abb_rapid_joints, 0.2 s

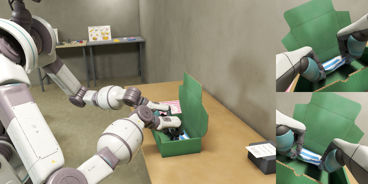R joints 44 38 -52 112 2 -58 66, 690 -71 51, 30 20 -93, 95 1 31, 0, tips 20 47 154, 25 67 156, 8 55 83. L joints 35 28 -42 112 -2 -61 56, 685 45 49, 31 -19 -93, -95 -1 -31, 0, tips 21 -45 154, 25 -64 155, 9 -56 79. Torso joints 521. Base. Camera 396 -1004 666, 12 93 -36, 99 -15 -5
T_ROB_R: MoveAbsJ [43.6,37.7,-52.0,112.2,2.0,-57.9,66.2], vmax, fine, tool0;
T_ROB_R: g_MoveTo 0.0;
T_ROB_R: Set_thumb [20.3,47.2,154.5];
T_ROB_R: Set_index [24.6,66.7,155.6];
T_ROB_R: Set_middle [8.4,54.5,83.0];
T_ROB_L: MoveAbsJ [35.5,28.1,-41.6,112.0,-1.5,-61.0,55.8], vmax, fine, tool0;
T_ROB_L: g_MoveTo 0.0;
T_ROB_L: Set_thumb [21.1,-44.7,154.1];
T_ROB_L: Set_index [25.1,-64.0,154.9];
T_ROB_L: Set_middle [8.8,-55.6,78.6];
Set_torso [521.2];
Set_base [0.0,0.0,0.0];

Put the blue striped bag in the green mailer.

T_ROB_R: MoveAbsJ [43.8,37.8,-52.0,112.3,2.4,-58.1,66.2], vmax, fine, tool0;
T_ROB_R: Set_thumb [21.3,45.7,154.5];
T_ROB_R: Set_index [24.7,69.1,155.6];
T_ROB_R: Set_middle [8.4,54.5,84.9];
T_ROB_L: MoveAbsJ [35.7,28.2,-41.6,112.2,-1.0,-61.4,55.6], vmax, fine, tool0;
T_ROB_L: Set_thumb [21.6,-46.2,153.1];
T_ROB_L: Set_index [25.6,-64.5,154.4];
T_ROB_L: Set_middle [8.8,-55.1,80.6];
Set_base [0.0,-0.1,0.0];
